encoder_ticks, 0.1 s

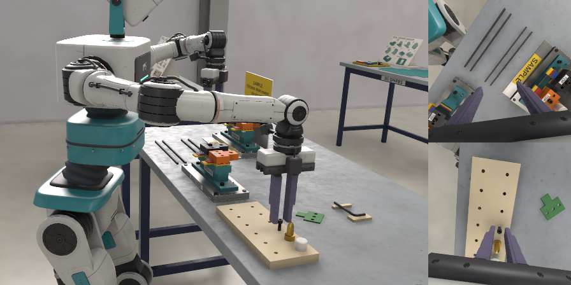R joints 93 46 -98 77 -87 85 -86, 548 -316 55, 0 0 -100, 90 44 0, 25. L joints 100 71 -83 130 -77 100 -137, 330 281 152, 0 0 -100, 30 95 0, 87. Torso joints 367. Base. Camera 455 -1417 546, -6 96 -28, 100 8 5
3103,2569,937,2919,1059,3016,1071,25,3181,2856,1105,3531,1170,3187,491,87,367,0,0,2048

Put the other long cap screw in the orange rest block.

3104,2570,937,2920,1059,3016,1073,0,3181,2856,1105,3531,1170,3187,491,87,367,0,0,2048
